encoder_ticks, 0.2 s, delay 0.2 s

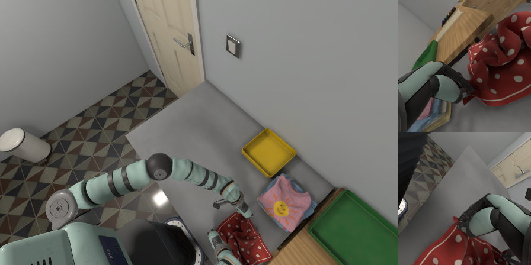R joints 28 51 -37 125 88 -77 2, 355 -119 55, 0 2 -100, 22 97 2, 0, tips 12 37 103, 15 48 105, 4 46 104. L joints 105 9 -127 60 0 23 100, 520 -128 49, 1 -5 -100, -18 98 -5, 0, tips 11 -42 101, 18 -40 103, 2 -44 104. Torso joints 253. Base. Camera 394 -127 983, 22 43 -88, 78 -61 -11
2370,2629,1624,3476,3049,1176,2075,0,12,37,103,15,48,105,4,46,104,3247,2146,603,2726,2050,2314,3189,0,11,-42,101,18,-40,103,2,-44,104,253,0,0,2048

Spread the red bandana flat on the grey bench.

2404,2628,1618,3487,3062,1158,2115,0,16,58,91,17,31,97,4,39,101,3287,2186,598,2793,2068,2283,3216,0,16,-57,92,16,-28,96,4,-36,101,253,0,0,2048
